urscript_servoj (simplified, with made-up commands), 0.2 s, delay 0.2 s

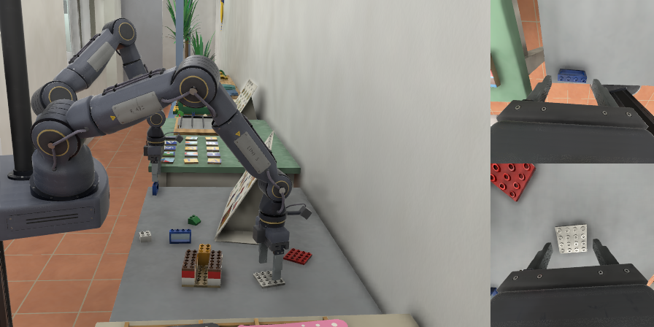R joints 23 58 -4 77 -24 38 -2, 522 -391 41, 0 0 -100, -8 -100 0, 78. L joints 17 44 -8 110 -36 23 -10, 406 325 72, 0 0 -100, -36 -93 0, 78. Torso joints 590. Base. Camera 16 -1290 619, 41 87 -29, 91 -41 4
right: servoj([0.4012, 1.0199, -0.0711, 1.3391, -0.4178, 0.6711, -0.0405])
right: rq_move(75)
left: servoj([0.2947, 0.7746, -0.1328, 1.9130, -0.6306, 0.3955, -0.1796])
left: rq_move(75)
set_torso([0.590])
set_base([0.000, 0.000, 0.0000])

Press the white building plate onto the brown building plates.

right: servoj([0.4022, 1.0216, -0.0709, 1.3363, -0.4178, 0.6718, -0.0415])
left: servoj([0.2946, 0.7793, -0.1382, 1.9090, -0.6322, 0.3919, -0.1783])
set_base([0.000, 0.000, 0.0004])
